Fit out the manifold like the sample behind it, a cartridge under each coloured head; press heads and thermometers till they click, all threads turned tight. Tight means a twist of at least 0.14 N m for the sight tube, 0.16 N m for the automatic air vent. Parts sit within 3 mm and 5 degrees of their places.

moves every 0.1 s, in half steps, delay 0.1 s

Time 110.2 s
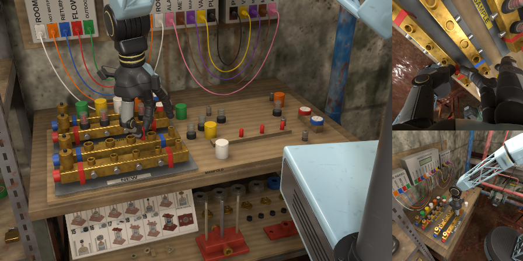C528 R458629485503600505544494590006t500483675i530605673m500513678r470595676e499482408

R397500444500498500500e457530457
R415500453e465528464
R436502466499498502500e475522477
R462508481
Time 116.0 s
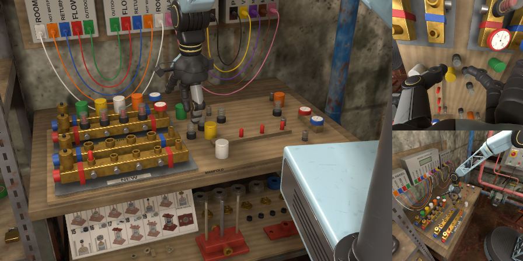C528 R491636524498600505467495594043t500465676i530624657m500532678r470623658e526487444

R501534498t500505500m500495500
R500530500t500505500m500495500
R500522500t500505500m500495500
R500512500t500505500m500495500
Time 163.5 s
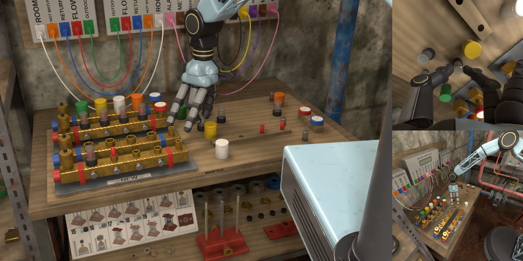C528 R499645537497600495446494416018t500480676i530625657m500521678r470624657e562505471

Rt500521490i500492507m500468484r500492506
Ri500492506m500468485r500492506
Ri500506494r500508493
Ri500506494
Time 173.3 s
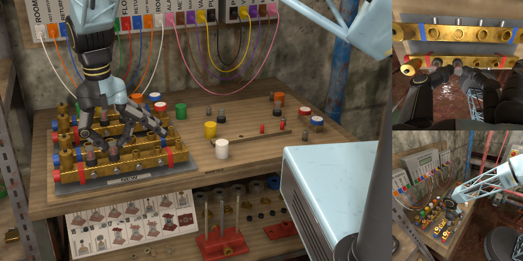C528 R444633475505600501598495519015t500481675i530624657m500519677r470626656e486493394

R504500501500596500500
R504500501500596500500
R504502501500584500500
R504502501500566500500
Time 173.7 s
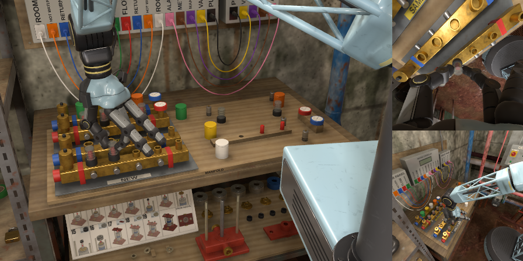C528 R444633475505600497586495449015t500481675i530624657m500519677r470626656e481498390

R504500501500542500500e489514489
R502500501500518500500
hold
hold
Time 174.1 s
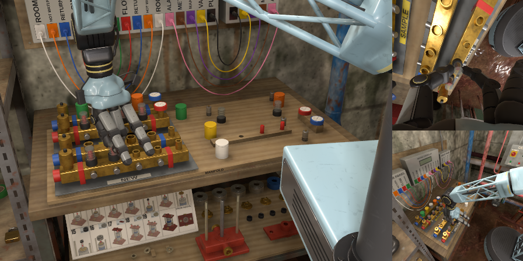C528 R444633475504600496563494423015t500481675i530624657m500519677r470626656e479501388

R503498499t500514494m500477491
R504496500t500504499i500501499m500493498
R504494500t500499500i500501500m500501500
R504490500500496500500i500501500
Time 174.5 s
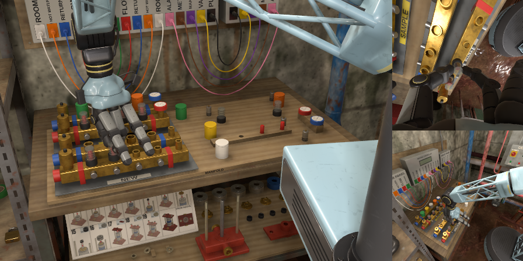C528 R444633475504600496563494423016t500480675i530624657m500519677r470626656e479501388

R503486499500476500500t500500499
R503484499500452500500m500501500
R501488498500428500500t500500499m500502500
R500496500500412500500
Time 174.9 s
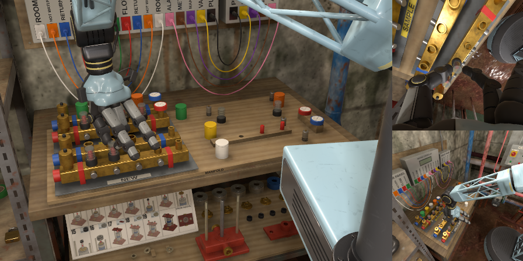C528 R444630475504600496576495436021t500477675i530625657m500521677r470626656e481498389

R500498500500406500500t500501499m500501500
R501500498500404500500
R501500498500404500500m500499500e519476516
R501500498500406500500
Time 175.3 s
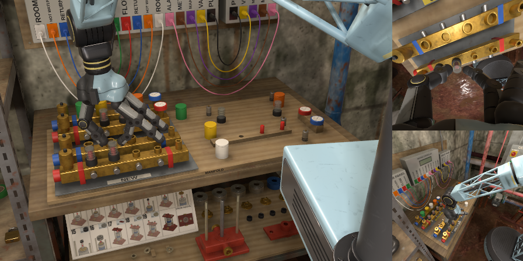C528 R444630475505600500600495500022t500476675i530625657m500522677r470626656e485492393

R501498498500406500500t500502499
R501498498500404500500
R501498498500404500500
R501498498500406500500t500501500
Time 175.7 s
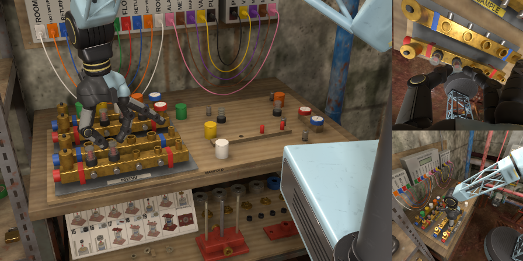C528 R444630475504600503580495560021t500477675i530625657m500522677r470626656e491487398

R503500499500406500500
R502500501498404499500
R503500499498404499500
R500498500500406500500
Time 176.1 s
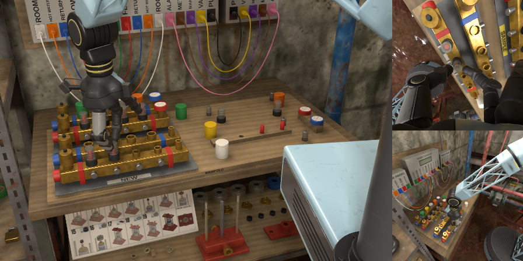C528 R444630474501600506519494598021t500478674i530625657m500522677r470626656e498482406

R503498499500406500500
R503500499497406501500
R502500501497406501500e539494548
R502498501500406500500
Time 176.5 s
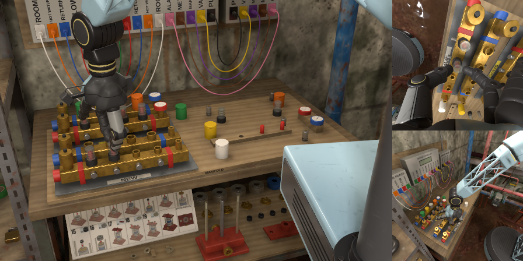C528 R444630474497600504441495581021t500478674i530625657m500522677r470626656e507479416

R501498498500404500500t500499500
R502500501498404499500
R503500503498406499500
R502500501498406499500
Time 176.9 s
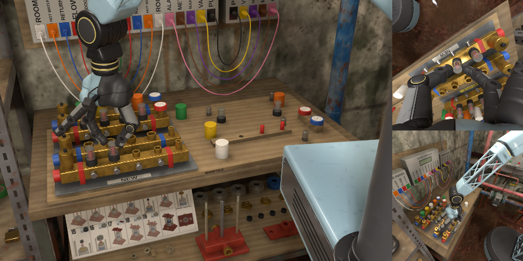C528 R444630474495600502405495529021t500477674i530625657m500522677r470626656e515479426

R502500501500404500500
R501500503499406502500t500499501m500501500
R501500503498406499500
R501500503498404499500t500498501r500499501
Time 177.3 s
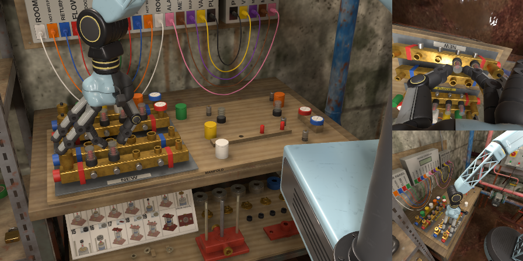C528 R444630474496600498409495458022t500477675i530625657m500522677r470626656e523482437

R500502500498404499500m500502500
R500500500500406500500t500498500
R500500500500406500500
R500500500498406499500
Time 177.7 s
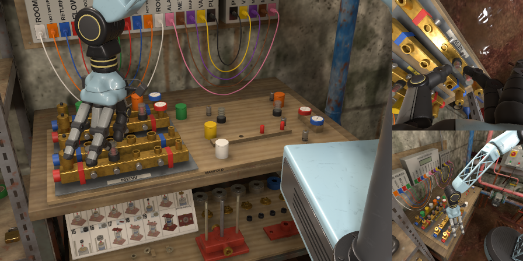C528 R444630474499600495469495405025t500475675i530625657m500524677r470625656e529487446

R499500502498406499500
R500500500500406500500
R498502499500404500500
R500508500500404500500
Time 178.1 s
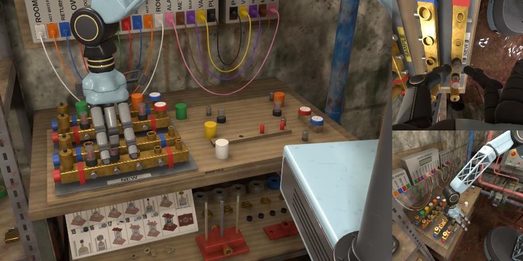C528 R444630474503600495540495409027t500474675i530625657m500524678r470625657e533493452

R500510500500414500500
R500510500500432500500
R500506500500456500500
R501504498500482500500
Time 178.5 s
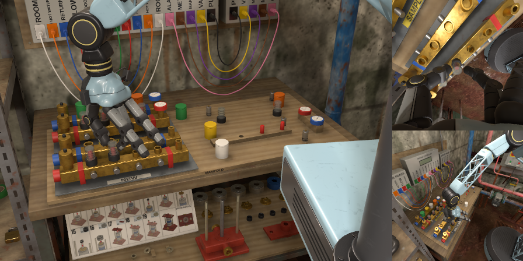C528 R444631475505600498587495451027t500474675i530625657m500524678r470625657e535498457

R501502498500496500500
hold
hold
Rt500505500i500503497m500488496r500501499
Rm500487496
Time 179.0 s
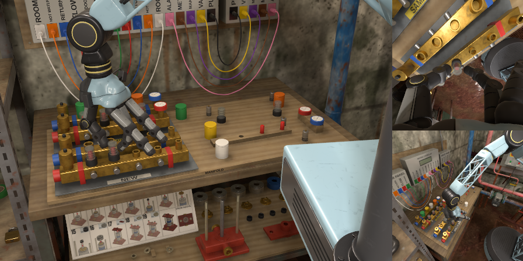C528 R444632474505600498591494459027t500474675i530625657m500524678r470625657e535499457

Rm500487495
Rt500506501m500487495
Rt500508500
Rt500511499
Rt500513498
Rt500514496
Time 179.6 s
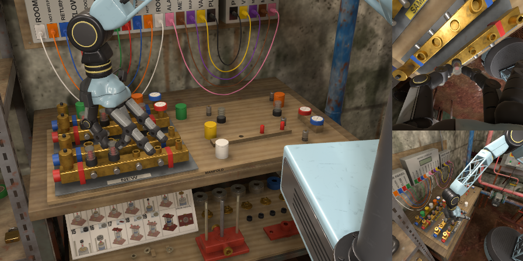C528 R444632474505600498591495459017t500478677i530625656m500518676r470626656e535499457

Rt500514495
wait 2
R503500499498524499500
R503500499498550499500
R503500497500572500500
